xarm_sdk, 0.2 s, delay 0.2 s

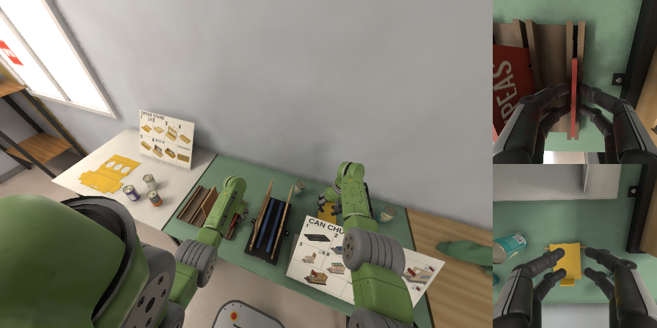R 636 -166 128, 0 0 -100, -1 100 0, 29, tips 18 -22 147, 18 23 147, -18 22 147, -18 -22 146. L 484 232 42, -1 0 -100, 0 -100 0, 13, tips 18 14 146, 18 -14 146, -18 -14 147, -18 15 146. Base. Camera 109 30 872, 64 26 -73, 37 -93 0
right.set_servo_cartesian([636.1, -166.4, 128.2, -179.7, -0.2, -179.4])
right.set_gripper_position(197)
right.move_thumb(18.3, -22.5, 147.0)
right.move_index(18.4, 22.7, 147.0)
right.move_middle(-18.4, 22.2, 147.0)
right.move_ring(-18.4, -22.1, 146.4)
left.set_servo_cartesian([483.6, 232.1, 42.5, -179.9, 0.4, 0.2])
left.set_gripper_position(85)
left.move_thumb(18.4, 14.2, 146.3)
left.move_index(18.4, -14.4, 146.3)
left.move_middle(-18.4, -13.9, 146.6)
left.move_ring(-18.4, 15.1, 146.3)
base.move(0.0, 0.0, 0.0)

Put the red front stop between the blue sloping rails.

right.set_servo_cartesian([635.8, -166.4, 128.3, -179.7, -0.2, -179.4])
right.move_thumb(18.3, -21.8, 147.2)
right.move_index(18.4, 22.8, 146.9)
right.move_middle(-18.4, 22.4, 147.0)
right.move_ring(-18.4, -22.2, 146.3)
left.set_servo_cartesian([484.1, 231.8, 42.6, -179.9, 0.2, 0.2])
left.set_gripper_position(7)
left.move_thumb(18.4, 7.7, 146.3)
left.move_index(18.4, -8.1, 146.3)
left.move_middle(-18.4, -6.2, 146.8)
left.move_ring(-18.4, 8.9, 146.4)
base.move(0.0, 0.1, 0.0)
